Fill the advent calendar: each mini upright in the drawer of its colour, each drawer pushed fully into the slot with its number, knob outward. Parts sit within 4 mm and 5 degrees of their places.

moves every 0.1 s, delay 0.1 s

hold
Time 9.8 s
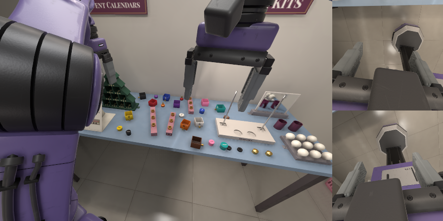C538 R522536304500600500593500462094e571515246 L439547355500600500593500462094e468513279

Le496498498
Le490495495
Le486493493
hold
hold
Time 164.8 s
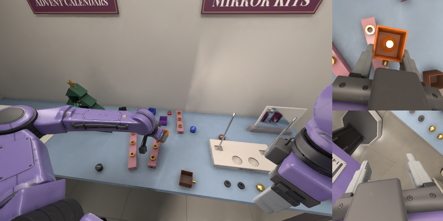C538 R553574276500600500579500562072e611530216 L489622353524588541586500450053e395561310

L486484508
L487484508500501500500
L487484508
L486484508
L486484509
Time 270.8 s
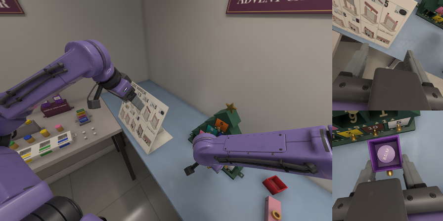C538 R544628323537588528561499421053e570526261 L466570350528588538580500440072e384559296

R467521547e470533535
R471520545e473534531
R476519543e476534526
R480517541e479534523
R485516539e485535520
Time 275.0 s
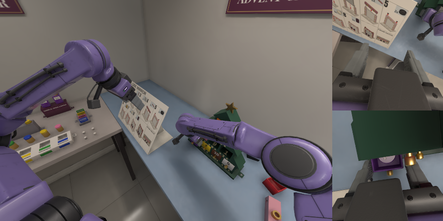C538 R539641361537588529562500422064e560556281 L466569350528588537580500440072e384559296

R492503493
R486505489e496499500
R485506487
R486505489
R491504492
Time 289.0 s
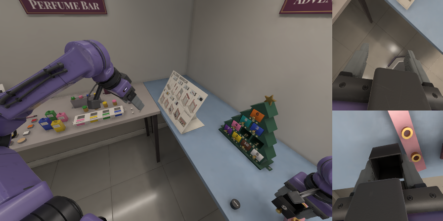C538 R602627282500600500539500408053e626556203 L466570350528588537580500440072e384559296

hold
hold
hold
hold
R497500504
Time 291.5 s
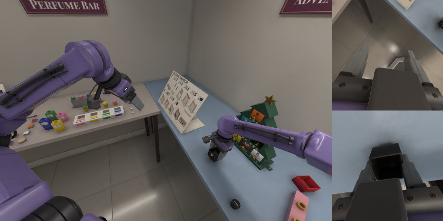C538 R563646341500600500539500408053e593555271 L466570350528588538580500440072e384559296

R500511500e502509502
Re503506500
hold
hold
hold
R500500500500500500519
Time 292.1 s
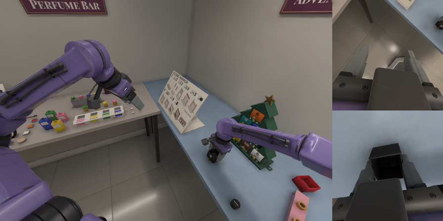C538 R563648341500600500539500408053e593557271 L466570350528588537580500440072e384559296

hold
hold
hold
R500496500
R500489500
R500482500
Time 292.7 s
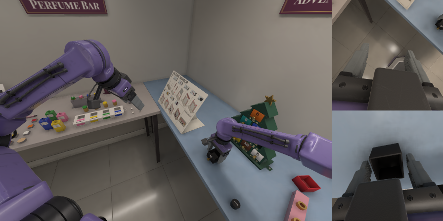C538 R563648341500600500539500408072e593557271 L466570350528588537580500440072e384559296

R500478500
R500482499
R500488499
hold
hold
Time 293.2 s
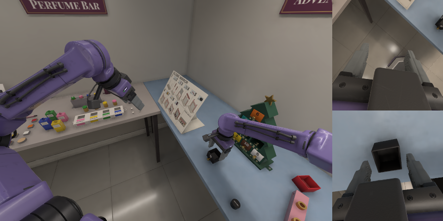C538 R563641341500600500539500408072e593553270 L466570350528588538580500440072e384559296

hold
R501498495500500500484
R502496488
R504491474500500501500
R505487461e523481473
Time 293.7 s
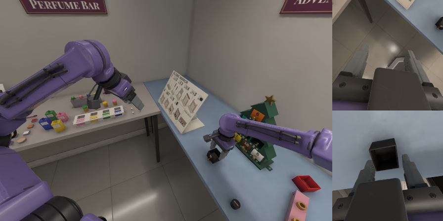C538 R563640337500600500539500408056e595551267 L466570350528588537580500440072e384559296

R507487448499500501500e529479464
R507490439499500501500e530480459
R507496434e529482457
R505503432e526485457
R504506432e523488457
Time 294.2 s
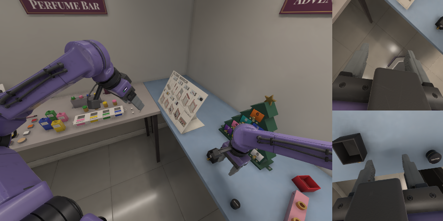C538 R566637314499600500539501408056e607543251 L466570350528588537580500440072e384559296

R504507433e521491457
R504505440500500499500e517493461
R503504449e514495466
R502505465e509498478
R501506479e505500489
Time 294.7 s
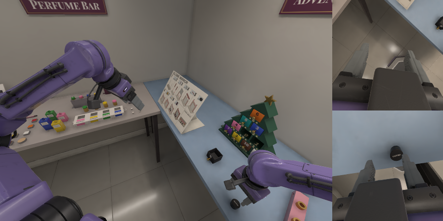C538 R568639291499600501539501408056e614540236 L466570350528588538580500440072e383559296

Re502501497
hold
hold
hold
R500505499
R500511499
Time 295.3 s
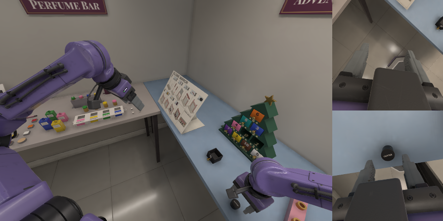C538 R568640288500600500539500408056e615540235 L466570350528588537580500440072e384559296

R500520499
R500525500e499510514
R500523500e500510513
R500518499e500508510
Re500505505
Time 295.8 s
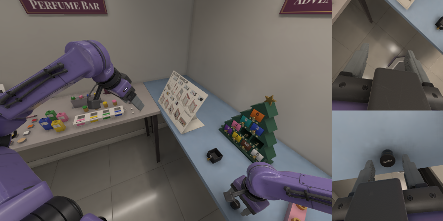C538 R568648288500600500539500408056e614543240 L466570350528588537580500440072e384559296

hold
R500501500
hold
hold
R500500500500500500472
hold
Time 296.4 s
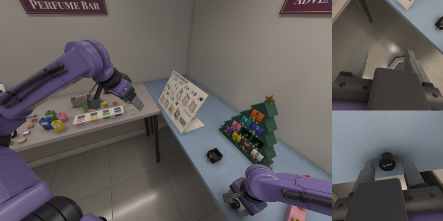C538 R568650288500600500539500408056e614544240 L466570350528588537580500440072e384559296

hold
hold
R500497500
R500492500
R500488503
R500485508
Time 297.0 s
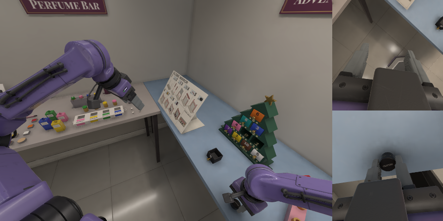C538 R568648288500600500539500408031e614543239 L466570350528588537580500440072e384559296

R499483520
R498482534e490497516
R497479548e486499524
R496477557e483501529
R495476562500500500500e479502533
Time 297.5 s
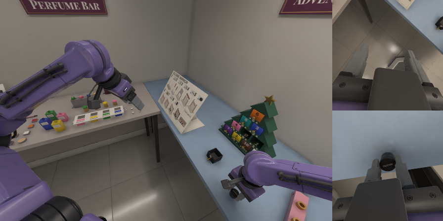C538 R567641300500600500539500408031e610541245 L466570350528588538580500440072e384559296

R494478564e477505535
R493482566e474509538
R492488567e472515540
R492495563e471518539
R493501555e473520535
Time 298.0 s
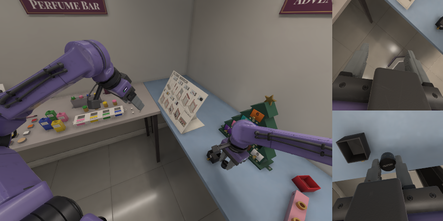C538 R565633327500600499539499408031e599545261 L466569350528588538580500440072e384559296

R495505542e479518527
R497507526e486514518
R499506513e493509510
hold
hold
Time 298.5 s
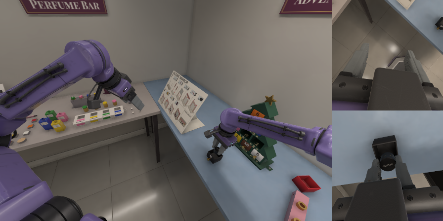C538 R563635341500600499539499408031e593551269 L466570350528588537580500440072e384559296

hold
R500505500
R500510500501499499500
R500516500
R501519500500499500500
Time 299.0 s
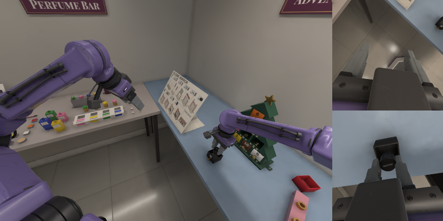C538 R563638341501600500540500408031e593552269 L466570350528588537580500440072e384559296

R501517500
R501513500
hold
hold
hold
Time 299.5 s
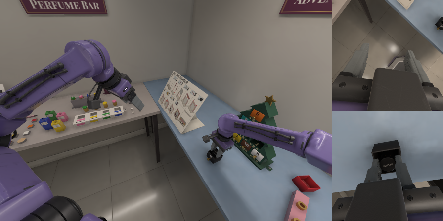C538 R563643341500600500540500408031e593554270 L466570350528588537580500440072e384559296

hold
R500500499500500500540
R500500500500500500540
R500500500500500500540
R500500500500500500540
R500500500500500500540
R500500500500500500540
hold
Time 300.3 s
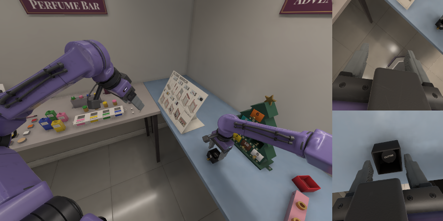C538 R563643341500600500540500408073e593554270 L466570350528588537580500440072e384559296

hold
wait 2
R500500499500500500460
R500500499500500500460
R500499500500500500460
R500499500500500500460
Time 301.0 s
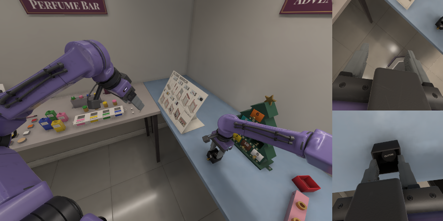C538 R563643341500600500540500408031e593554270 L466570350528588537580500440072e384559296

hold
hold
R503499500
R507498499500501500500
R509501499
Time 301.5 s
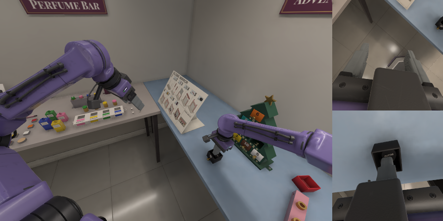C538 R564643341500600500540500408000e593554270 L466570350528588537580500440072e384559296

R507507499e505505499
R504512499e503508501
R501512500e502508502
R500509500
R499506500
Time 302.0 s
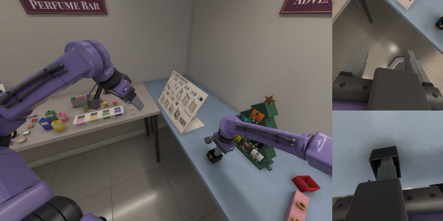C538 R565646341500600500540500408000e594556270 L466570350528588537580500440072e384559296

R498504500
R497502500
hold
R496502500
R496502500
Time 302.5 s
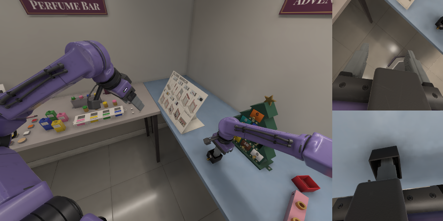C538 R565647341500600500539500408000e594557271 L466570350528588538580500440072e384559296

R495502500
R495501500
R496501500
R497498500
R499493500
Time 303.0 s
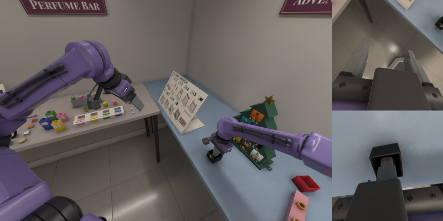C538 R563647341500600500539500408000e593557271 L466570350528588537580500440072e384559296

R500488500
R500486500
R500488499
hold
hold
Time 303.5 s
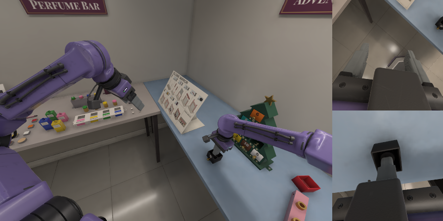C538 R563643341500600500539500408000e593554270 L466570350528588538580500440072e384559296

hold
hold
R500500500500500500540
R500500500500500500540
R500500500500500500540
R500500500500500500532
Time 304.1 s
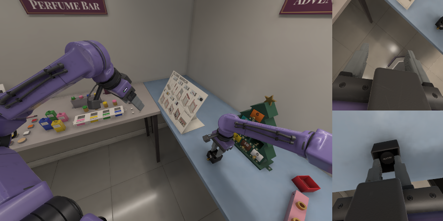C538 R563642341500600500539500408052e593554270 L466570350528588537580500440072e384559296

hold
hold
R500500500501500499500
R499499499501500497500
R497497499503500493500
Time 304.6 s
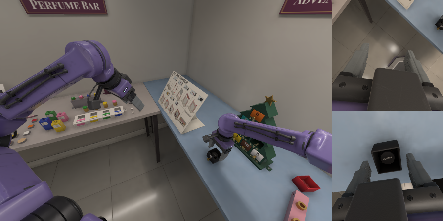C538 R563642341501600500540500408073e593553270 L466570350528588537580500440072e383559296

R494494498505500489500e487486501
R492493498507500484500
R492495497508500481500
R492498497509500479500
R494501497509499479500
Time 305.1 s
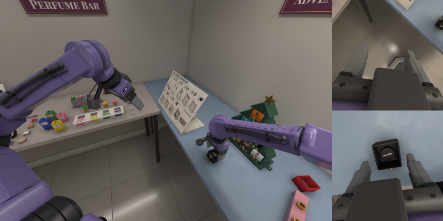C538 R560640340523597510539500408073e584546271 L466570350528588537580500440072e384559296

R496503497508499481500
R498502499507500484500e471492505
R500507499505500489500
R501516500503500493500
R501522499
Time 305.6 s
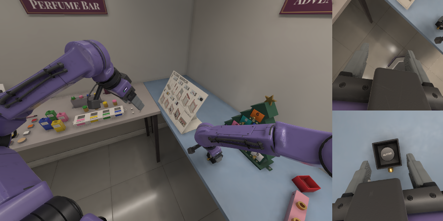C538 R559643339543589518540500408073e572543274 L466570350528588538580500440072e384559296

R500521500
R500515500
hold
hold
hold
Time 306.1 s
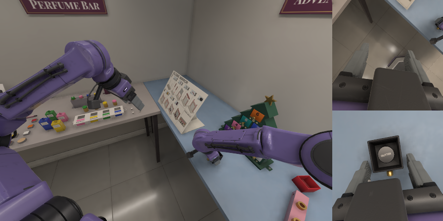C538 R559649339544588519540500408073e570546276 L466570350528588537580500440072e384559296

hold
R500500500500500500478
hold
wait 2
R500497500
R500491500
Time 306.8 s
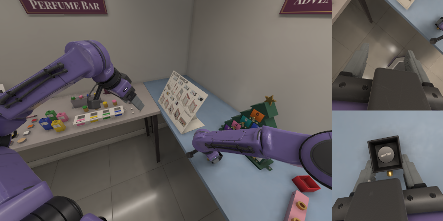C538 R559649340544588519540500408053e570546276 L466570350528588537580500440072e384559296

R504485501
R511481504e511493493
R522478509e518494492
R536473516e524495490
R547468521e527496489
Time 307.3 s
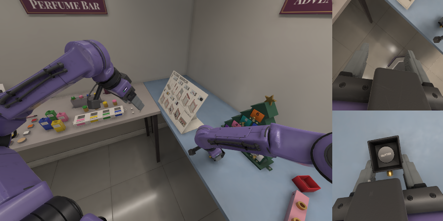C538 R563642341544588519540500408053e575543273 L466570350528588537580500440072e384559296

R553466524e528498489
R554466523500501500500e526500490
R552468522e522502492
R544474519e517504494
R533482515
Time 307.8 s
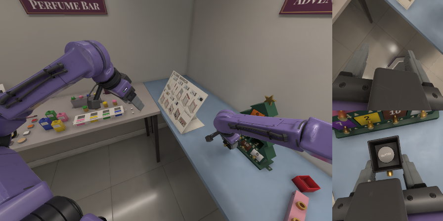C538 R584629351543588518539500408053e585543269 L466570350528588538580500440072e383559296

R521490509
R511495504
hold
hold
R500500500
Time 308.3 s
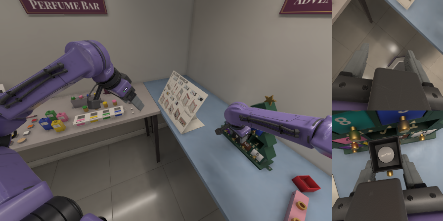C538 R592625354543588518539500408053e587544269 L466570350528588537580500440072e384559296

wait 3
R501500501
R503500502
R505500503
R506499503
R507499503
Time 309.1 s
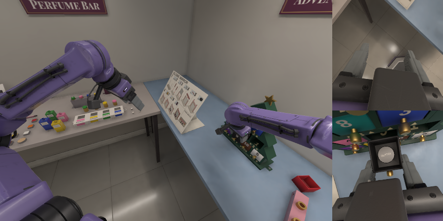C538 R593625355544588518539500408053e587545269 L466570350528588537580500440072e384559296

R507499503
R507500503
R507500503
R507500503
R507500503
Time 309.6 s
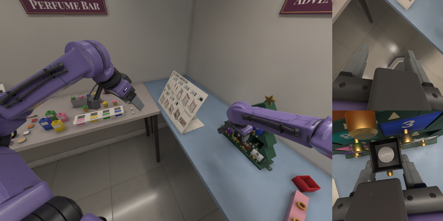C538 R596625356544588518539500408053e588546269 L466570350528588537580500440072e384559296

R507500503
R507499503
R507499502
R507499502
R507500503
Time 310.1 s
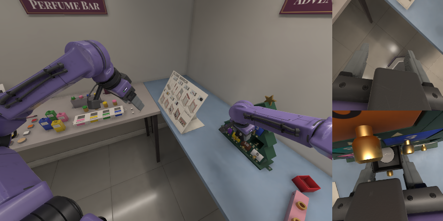C538 R598625357543588518539500408053e588547270 L466570350528588537580500440072e384559296

R507500503
R507500503
R505500502
hold
hold
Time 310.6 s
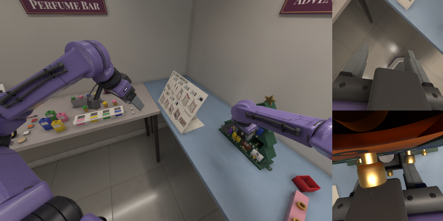C538 R601625358543588518539500408053e588548270 L466570350528588537580500440072e384559296

hold
R500500500500500500511
hold
hold
hold
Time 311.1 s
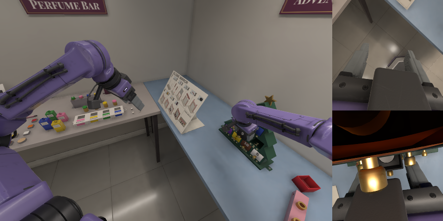C538 R601625359543588518539500408064e588548270 L466570350528588537580500440072e384559296

R500500499
R497500498
R494502497
R488504494
R482506492e498496499
R482506492
R485504493
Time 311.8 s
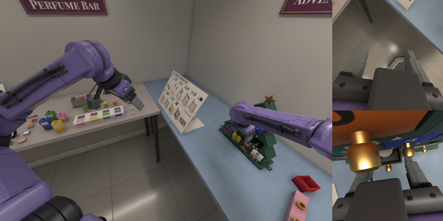C538 R597627357543588518539500408064e588547270 L466570350528588537580500440072e384559296

R491502496
hold
hold
hold
R500500500500500500466
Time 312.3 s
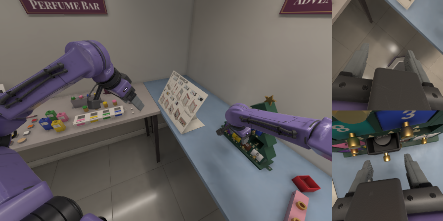C538 R594628355544588518539500408064e587546270 L466570350528588537580500440072e384559296

hold
hold
hold
R501500500
R503500501
R506501502
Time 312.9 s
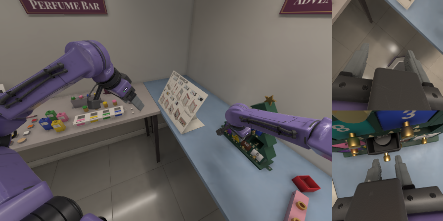C538 R594628355544588518539500408030e587546270 L466570350528588537580500440072e384559296

R509501503
R511500504
R511500504
R511499504
R510500504
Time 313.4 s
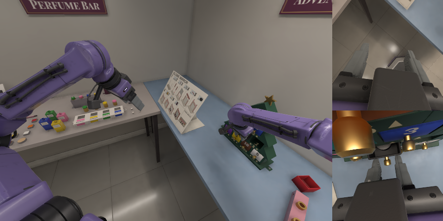C538 R598628357544588518539500408030e588548270 L466570350528588537580500440072e384559296

R510500504
R509500504
R507500503
R504500502
hold
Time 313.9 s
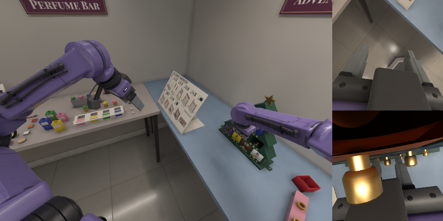C538 R601628358543588518539500408030e589549271 L466570350528588537580500440072e384559296

R497499499
R492500496
R487500494
R484500493
R487499495
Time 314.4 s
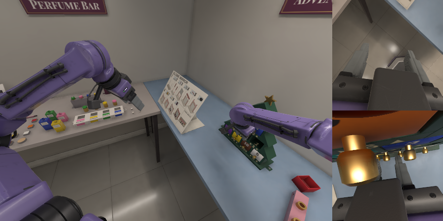C538 R598628357544588519539500408030e588548270 L466570350528588537580500440072e384559296

R492500497
hold
hold
hold
hold
R495499497500500501540e502500499
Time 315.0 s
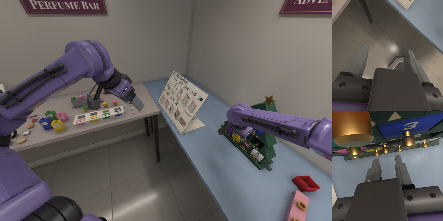C538 R596628356544588518539500408030e587547270 L466570350528588537580500440072e384559296

R492500494500500501540e502497497
R492500488499501502540e505495494
R496502481498503504500
R503503468497505507500
R510505455496506510500
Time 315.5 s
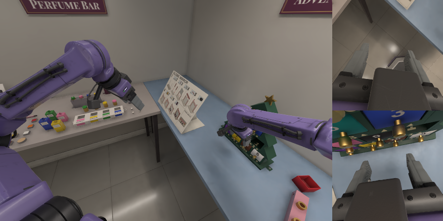C538 R594628350540590516537500407072e590544267 L466570350528588537580500440072e384559296

R516506444496507512500e537485462
R520507437496507513500e542488455
R524507434496508513500e543493450
R528508435496508513500e542498447
R532508439496508513500e540504445
